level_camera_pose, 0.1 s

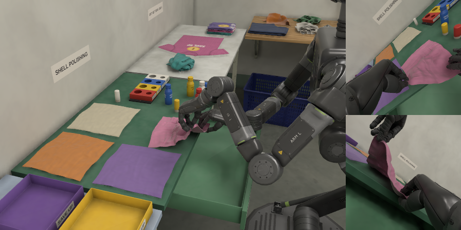R 115 764 1209, -69 70 18, -68 -71 18, 0, tips 15 38 122, 22 51 126, 4 52 124, -12 52 121, -28 90 109. L 56 660 1068, -4 100 2, 92 5 -40, 0, tips 15 -41 124, 22 -52 126, 2 -47 124, -13 -47 122, -28 -49 109. Base. Camera 1553, -1 50 87, 100 1 0
R529691552431570518432429518000t500500500i500500500m500500500r500500500l500500500 L514665517496600502592505460000t500500500i500500500m500500500r500500500l500500500 B500500500

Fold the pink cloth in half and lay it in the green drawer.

R530691552432571518432429518000t501505498i498491496m500497499l501500500 Lt506459476i496527486m503509495l500499500
